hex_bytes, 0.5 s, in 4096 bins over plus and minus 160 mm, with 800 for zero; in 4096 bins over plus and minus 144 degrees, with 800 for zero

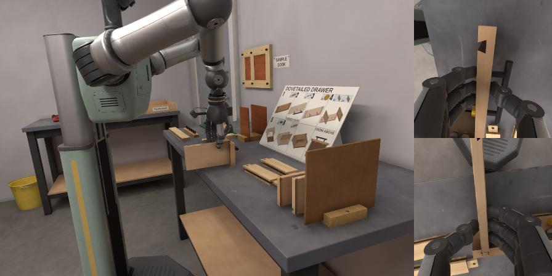R 20 248 977, -4 100 9, -27 -10 96, 6, tips 0 -12 144, 23 12 146, 0 11 146, -23 11 146. L 31 254 1126, -8 99 -9, 96 10 25, 12, tips 0 16 145, 23 -14 146, 0 -14 145, -23 -14 146. Base. Camera 1141, -2 22 97, 100 7 0

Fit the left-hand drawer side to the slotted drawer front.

8007F285F800800800EE88006D68968008A18428008B984F8008A4841800800800800800800FFF800800800800800800800800800800800800800800800
